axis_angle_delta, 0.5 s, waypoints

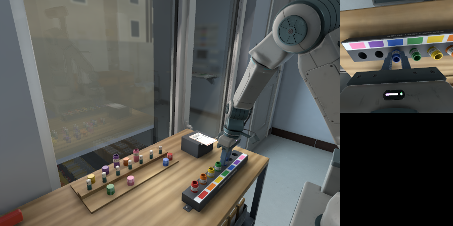R -42 -396 53, 0 -10 -99, 100 0 0, 23. Base. Camera 610 -119 485, -70 -63 -33, -67 74 2

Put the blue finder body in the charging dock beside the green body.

position: 0.0 0.0 -0.1; rotation: 0.95 -0.10 -0.30 0.1; gripper: 3.4
base: 0.0 0.0 -0.1
